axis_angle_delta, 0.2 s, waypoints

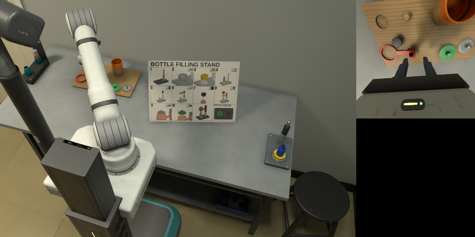R 537 373 78, 0 1 -100, 2 -100 -1, 40. Base. Camera -490 -409 1246, 59 19 -78, 31 -95 1

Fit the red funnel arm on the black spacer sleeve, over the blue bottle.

position: 0.8 1.3 -0.6; rotation: 0.28 0.82 0.51 0.4
base: 0.1 0.0 0.0
